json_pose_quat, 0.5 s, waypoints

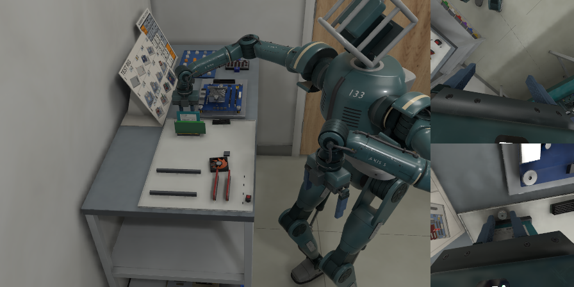R 403 -591 885, 0 0 -100, -84 54 0, 33. L 413 262 1115, 0 0 -100, 0 100 0, 110. Base. Camera 1015 811 1916, -37 -70 -62, -87 50 -4
{"right": {"position": [0.403, -0.591, 0.885], "rotation": [0.001, 0.479, -0.878, 0.000], "gripper": 0.033}, "left": {"position": [0.413, 0.262, 1.115], "rotation": [0.000, 0.000, -1.000, 0.000], "gripper": 0.110}, "base": [0.000, 0.000, 0.000]}

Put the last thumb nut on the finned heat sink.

{"right": {"position": [0.403, -0.591, 0.874]}}
